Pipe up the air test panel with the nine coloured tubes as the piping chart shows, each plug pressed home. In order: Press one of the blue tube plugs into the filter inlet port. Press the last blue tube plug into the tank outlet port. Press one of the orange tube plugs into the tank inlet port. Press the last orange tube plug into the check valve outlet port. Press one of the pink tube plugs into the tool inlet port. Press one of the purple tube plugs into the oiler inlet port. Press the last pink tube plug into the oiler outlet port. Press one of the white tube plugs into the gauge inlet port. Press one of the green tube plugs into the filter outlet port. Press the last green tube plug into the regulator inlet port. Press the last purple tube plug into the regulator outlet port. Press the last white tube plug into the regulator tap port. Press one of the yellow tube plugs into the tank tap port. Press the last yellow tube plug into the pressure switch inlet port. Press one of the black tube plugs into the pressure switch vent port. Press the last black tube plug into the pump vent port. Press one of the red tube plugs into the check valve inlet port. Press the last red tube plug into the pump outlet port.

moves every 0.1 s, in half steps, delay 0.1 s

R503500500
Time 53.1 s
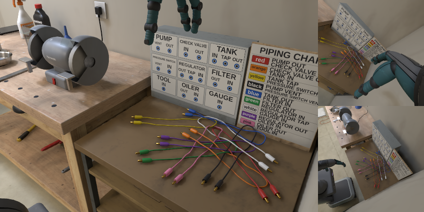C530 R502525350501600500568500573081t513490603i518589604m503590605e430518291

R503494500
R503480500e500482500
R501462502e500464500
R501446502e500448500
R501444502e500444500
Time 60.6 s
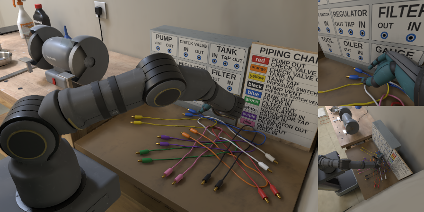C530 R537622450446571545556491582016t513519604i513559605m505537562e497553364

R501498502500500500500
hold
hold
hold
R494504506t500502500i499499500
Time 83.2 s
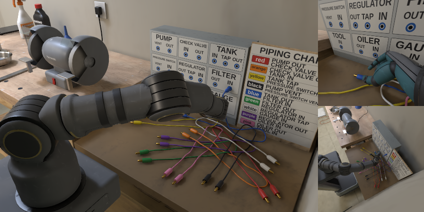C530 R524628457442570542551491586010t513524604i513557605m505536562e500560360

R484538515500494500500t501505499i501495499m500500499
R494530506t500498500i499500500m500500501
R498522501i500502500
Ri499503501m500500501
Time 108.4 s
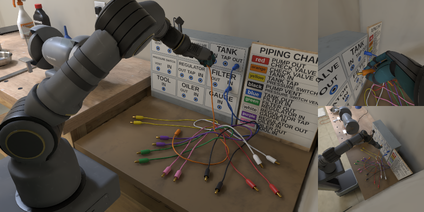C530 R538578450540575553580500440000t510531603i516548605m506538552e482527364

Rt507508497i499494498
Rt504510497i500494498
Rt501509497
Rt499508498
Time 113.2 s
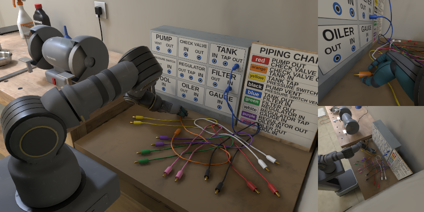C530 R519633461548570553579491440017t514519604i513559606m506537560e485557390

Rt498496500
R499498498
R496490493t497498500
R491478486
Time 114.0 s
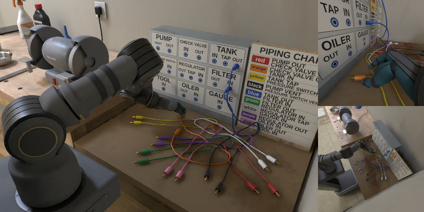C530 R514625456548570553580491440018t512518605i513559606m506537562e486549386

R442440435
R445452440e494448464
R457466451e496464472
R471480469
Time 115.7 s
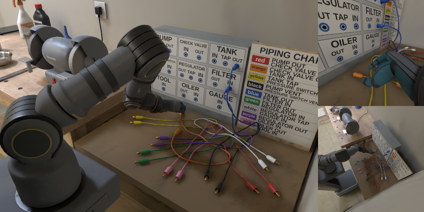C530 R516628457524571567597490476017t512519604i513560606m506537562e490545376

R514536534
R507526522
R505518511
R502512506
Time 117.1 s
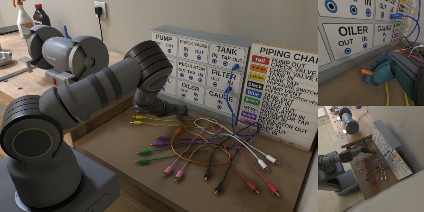C530 R518634463521570568598490481009t517524605i513553605m506537562e491551379

Rt496504500
Rt496504500i501495500
Rt496505500i501494500
Rt496505498i501494498
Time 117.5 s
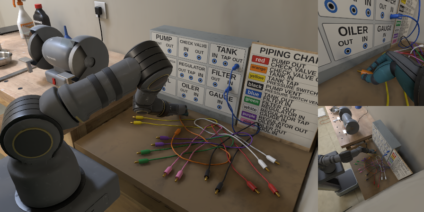C530 R518634463521570568598490480005t517526605i513549606m506537562e491551379

Rt497512496i502488495m500500498
Rt498519492i504481490m500500497
Rt498520492i503481491
Rt498520492m500500497
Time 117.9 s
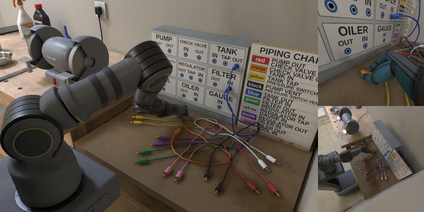C530 R518634463521570568598490480003t517527604i513547605m506537559e491551379

hold
Ri502480491m500500497
hold
hold
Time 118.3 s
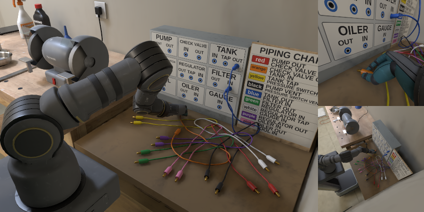C530 R518634463521570568598490480002t518528604i515548606m506537556e491551379

Rt498518493m500500498
R502498499
R502490499
R500474493m500501498
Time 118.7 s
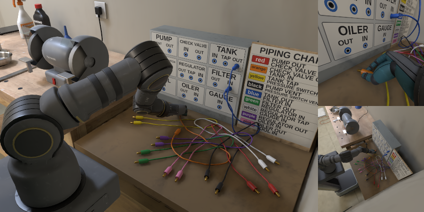C530 R518634463521570568598490480002t517528604i515548606m506537555e491551379

R499454487500502500500t498513496i501485494
R502430477499504503500t499507498i500490496
R510412470499508503500t499508498e487430456
R521392463499514506500e477420448
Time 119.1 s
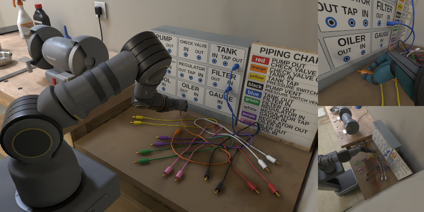C530 R519624460521571567597491479004t516527604i514548605m506538553e489542375

R530382457499520506500t500512496i501489496e467416445
R539372457498526508500t501514495i502488495e458416449
R543368456498532508500t501516495i502486495e452422454
R544366458498538508500t501518494i503484493e452434462
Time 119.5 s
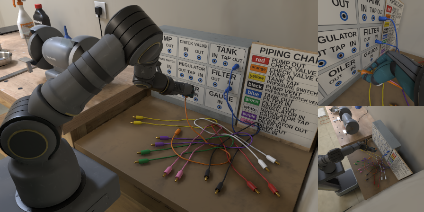C530 R524606453526572564594494468004t516527604i514548605m506538553e485531368

R544368461498540508500t501519493i503482492
R544382472500538507500t501519493i504480491
R543402485500534507500
R542432502500524504500
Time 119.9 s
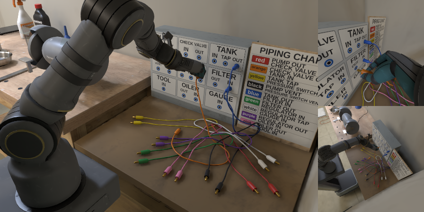C530 R532583447538574556584498446003t516528604i513548605m506538553e477521362

R536458515500516504500t501513496i503486495
R527480521t500508498i501491497
R519492519
hold
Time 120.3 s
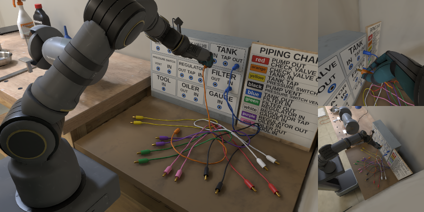C530 R537578449540575553580500440004t516527605i513548606m506538553e478523365

Rt501509497
hold
Rt501511497i502489496
Rt500513496i502487495
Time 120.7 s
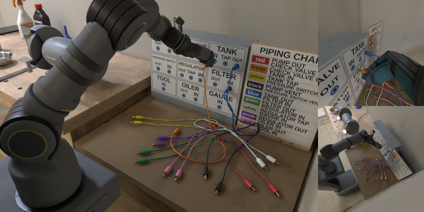C530 R538578450540574553580500440004t517527604i513548606m506538553e478524366

Rt501515495i503485494
Rt501517494i503483493
Rt501518493i503481492
Rt501519493i503480491
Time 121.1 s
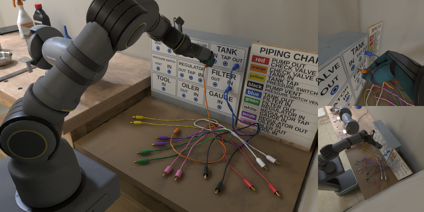C530 R538578450540574553580500440003t517528604i514548606m506538553e478524366

hold
Ri501479490
hold
hold
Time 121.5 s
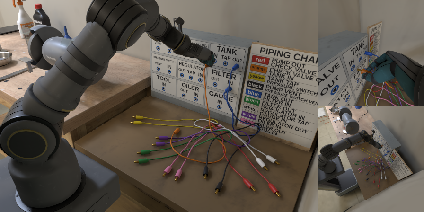C530 R538578450540574553580500440003t517528604i514548606m506538553e478524366

hold
hold
hold
hold
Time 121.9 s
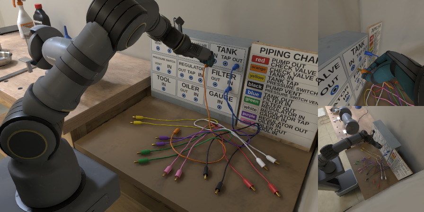C530 R538578450540574553580500440003t517528604i514548605m506538553e478524366

hold
Rt501519492i503481491
hold
hold
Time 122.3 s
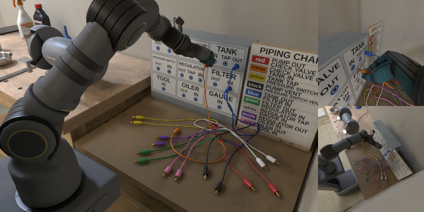C530 R538578450540574553580500440003t518528604i514548605m506538553e478524366

hold
hold
hold
hold
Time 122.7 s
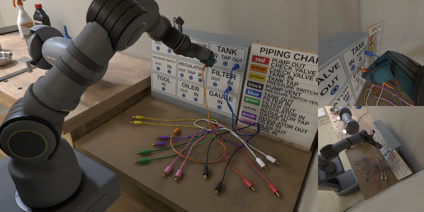C530 R538578450540574553580500440002t519529604i513548605m506538553e478524366

R509498506492492505500
R513498513488486510500
R517498515488486510500t499517494i504480491
R514500515
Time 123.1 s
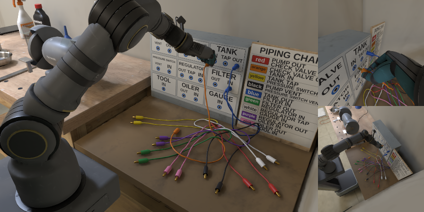C530 R539578451534579551583500444002t519529604i513548605m506538553e480525366

R509500511t498515495i503483493
R508500509t498509497i502489496
R506500506t497507498i501491497
R507502503
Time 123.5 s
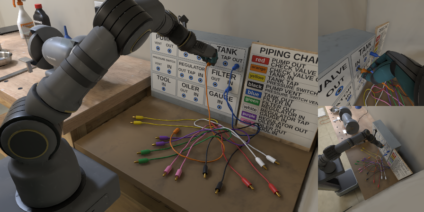C530 R541578453533580551584500446003t518527604i513548605m506538553e481527368

R505500504
R504498507t499508498
hold
R503498505t501509497i502489496
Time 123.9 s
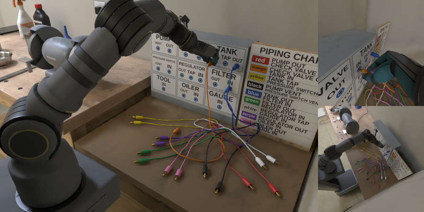C530 R541578454533580551584501445004t517527604i513549606m506538553e481527369

R502498503t500511496i502487495
Rt501513496i503485494
Rt501515495i503483493
Rt501517494i503481492
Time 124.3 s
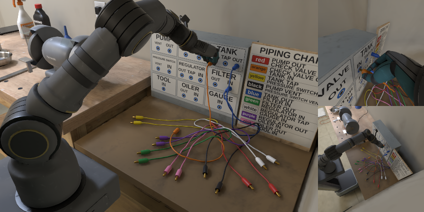C530 R542578454533580551584501445003t517528604i513548606m506538553e481527369

Rt501518493i504480491
hold
Ri502479490
Ri504480491
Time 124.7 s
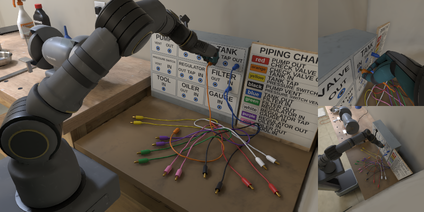C530 R542578454533580551584501445003t517528604i513548605m506538553e481527369

hold
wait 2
R503498505500502500500t501521492i505477489
R505496508500504500500t501523490i505475487
R507496515500508500500t502524490i506474487
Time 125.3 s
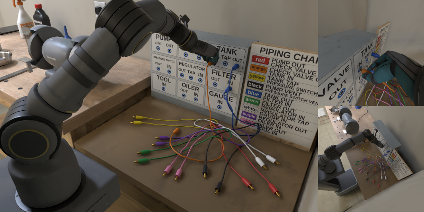C530 R542578454533580551583501445002t517528604i513548605m506538553e481528369

R509498518500512500500i506474486
R509500518500514500500
R509500518502514499500
R509500518502510499500
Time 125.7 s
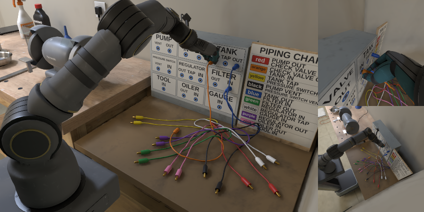C530 R543577456537580548579501439002t515529604i513549605m506538553e481530374

R509500518
R508500516500502500500
hold
Rt507523489
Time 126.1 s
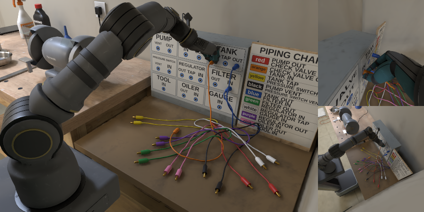C530 R543577456538580547577501436002t514529604i513549606m506538553e481532376

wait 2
Rt503512496i502486495
Rt499500500i500499500
Rt500499500i500501500
Rt501498500i500501499
Rt501497500i500501499
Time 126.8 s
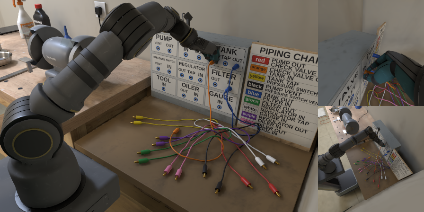C530 R544577457538580547577500436004t513528604i513552606m506538553e481532376

Rt501496500i500501499
Rt501489501i500508500m500499503
Rt501487501i500509500
Rt501487501i500507500m500499506
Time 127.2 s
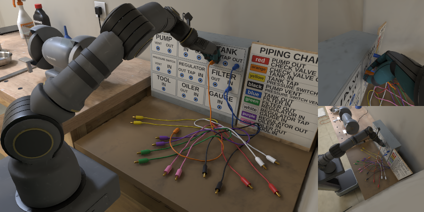C530 R544577458538580547577501437011t512524604i513556605m506537554e481532376

Rt502490501i500502500m500500505
Ri500499500m499500505
Rm499500504
R499496498t504498500
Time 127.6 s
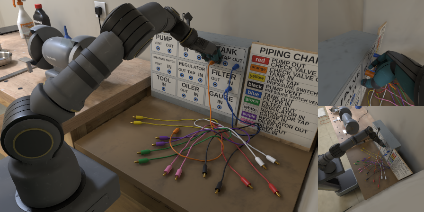C530 R544577458538580547577501437022t511514604i513560605m505537560e481532376

R495488496t504499500
R489476486t504501500
R480462475t503502500
R467462462501498497500t500505500
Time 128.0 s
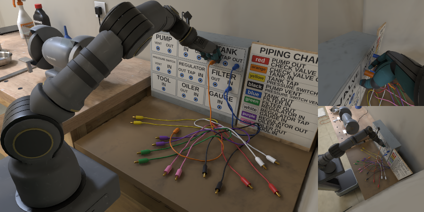C530 R542575457538580547577501437023t514513605i513560605m505536562e480529374

R448474448501496494500t498505500e474446441
R432504437502494492500
R419542428502490492500
R412576428502488492500
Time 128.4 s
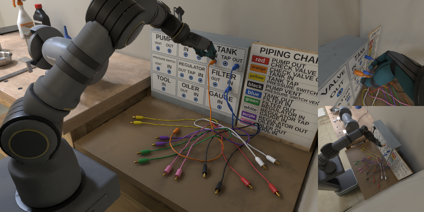C530 R534572448540578549579498439018t513518604i513560605m505536562e475520363

R410600429502486492500
R414614431502484489500t500501500
R417620432504482491500e486490490
R423624435502482492500e514510500
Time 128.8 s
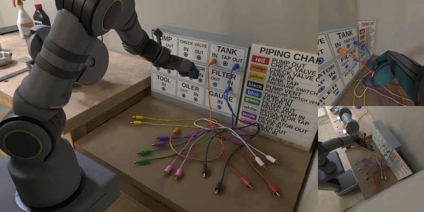C530 R519588436540574554584494446017t513519605i513560605m505536562e468514358

R435628439503484493500e544530513
R450628447501486494500e567552527
R465626456502488496500e579570535
R477610467
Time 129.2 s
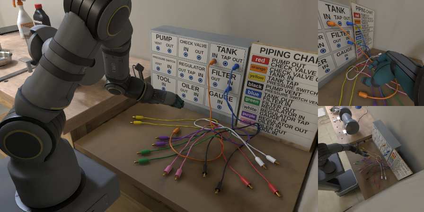C530 R508610426538571559588491454017t513519605i513560605m505536562e477521362

R488586477502494499500
R493554485
R497528492
hold
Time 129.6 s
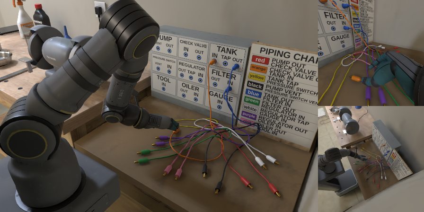C530 R506623422537570561590490457017t513519605i513560605m505536562e485530366

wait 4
R503498501
hold
hold
hold
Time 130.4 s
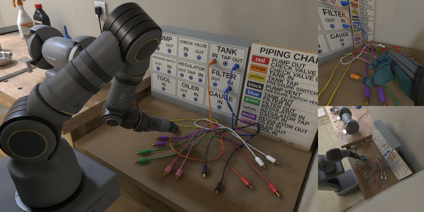C530 R506624422537570561590490457017t513519605i513560605m505536562e485530366

R507508507
R513518518
R521532534500498500500
R525542543
R524542542
